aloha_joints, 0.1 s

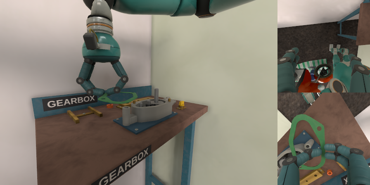R joints 125 67 -86 115 104 -83 12, 456 -140 92, -1 -1 -100, 48 88 -2, 5, tips 0 -13 129, 12 9 130, -12 9 131. L joints 37 139 17 99 -38 102 -61, 366 328 345, 0 0 -100, 0 -100 0, 126, tips 0 75 145, 12 -74 147, -12 -74 147. Torso joints 369. Base. Head -34 10. Camera 170 -52 149, 81 -56 -17, -57 -82 0
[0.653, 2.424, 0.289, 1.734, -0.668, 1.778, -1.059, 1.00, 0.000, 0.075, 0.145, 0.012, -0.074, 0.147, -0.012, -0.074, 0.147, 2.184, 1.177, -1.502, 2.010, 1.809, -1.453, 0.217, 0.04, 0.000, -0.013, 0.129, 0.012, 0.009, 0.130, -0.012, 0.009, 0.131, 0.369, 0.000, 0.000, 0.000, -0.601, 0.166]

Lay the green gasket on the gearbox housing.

[0.653, 2.425, 0.289, 1.734, -0.668, 1.778, -1.059, 1.00, 0.000, 0.075, 0.145, 0.012, -0.074, 0.147, -0.012, -0.074, 0.147, 2.183, 1.297, -1.504, 1.982, 1.830, -1.493, 0.360, 0.00, 0.000, -0.010, 0.128, 0.012, 0.008, 0.130, -0.012, 0.007, 0.129, 0.369, 0.000, 0.000, 0.000, -0.600, 0.166]
